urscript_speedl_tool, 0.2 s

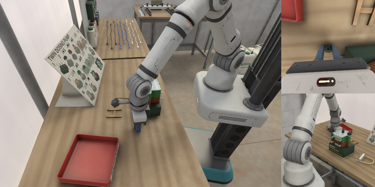R 4 558 443, 0 100 1, -16 -1 99, 27. Base. Camera 575, 2 64 77, 100 -3 0

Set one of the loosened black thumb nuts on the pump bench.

speedl(in_tool([0.001, 0.000, 0.009, 0.00, 0.00, 0.00]), a=5)
rq_move(215)
set_base([0.000, 0.000, 0.00])
